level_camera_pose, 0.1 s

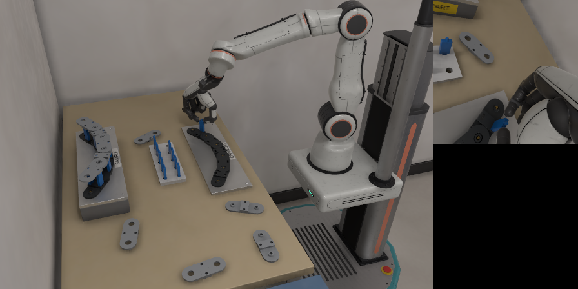R -55 774 1323, 17 98 -6, -80 17 58, 10, tips 24 44 154, 25 89 156, 9 61 99, -14 57 87, -31 57 79. Base. Camera 828, 0 55 83, 100 0 0
R486693581517598494420517558010t500500500i500500500m500500500r500500500l500500500 B500500500

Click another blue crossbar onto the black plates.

R486693581517598494420517558011t500501500i500501500m500501506r500500503l500500502
